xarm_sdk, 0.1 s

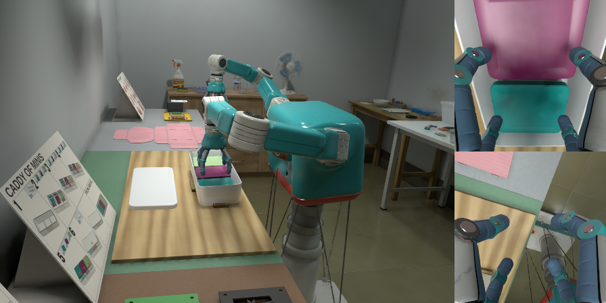R 332 -443 992, 1 0 -100, -90 43 0, 64, tips 0 -39 123, 38 0 123, 0 38 123, -39 0 123. L 400 90 887, -6 -3 -100, -69 -72 6, 108, tips 0 61 123, 60 0 123, 0 -60 123, -60 0 123. Base. Camera 569 1295 1323, -17 -94 -30, -99 16 5
right.set_servo_cartesian([331.6, -443.1, 992.0, -179.8, 0.3, -115.2])
right.set_gripper_position(429)
right.move_thumb(0.0, -38.5, 122.8)
right.move_index(38.3, 0.0, 123.4)
right.move_middle(0.0, 38.5, 123.0)
right.move_ring(-38.8, 0.0, 122.9)
left.set_servo_cartesian([399.7, 89.7, 886.6, 176.5, 1.1, -44.0])
left.set_gripper_position(725)
left.move_thumb(0.0, 60.6, 123.5)
left.move_index(60.4, 0.0, 123.2)
left.move_middle(0.0, -60.3, 123.1)
left.move_ring(-60.1, 0.0, 123.3)
base.move(0.0, 0.0, 0.0)

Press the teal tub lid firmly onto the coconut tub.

right.set_servo_cartesian([331.4, -442.0, 992.6, -179.8, 0.3, -115.2])
right.set_gripper_position(433)
right.move_thumb(0.0, -38.6, 122.7)
right.move_index(38.8, 0.0, 123.3)
right.move_middle(0.0, 39.1, 122.9)
right.move_ring(-38.9, 0.0, 122.8)
left.set_servo_cartesian([398.7, 133.8, 881.6, 176.4, 1.1, -44.5])
left.set_gripper_position(728)
left.move_thumb(0.0, 60.8, 123.4)
left.move_index(61.1, 0.0, 123.4)
left.move_middle(0.0, -60.4, 123.0)
left.move_ring(-60.4, 0.0, 123.2)
base.move(-0.2, 0.0, 0.0)
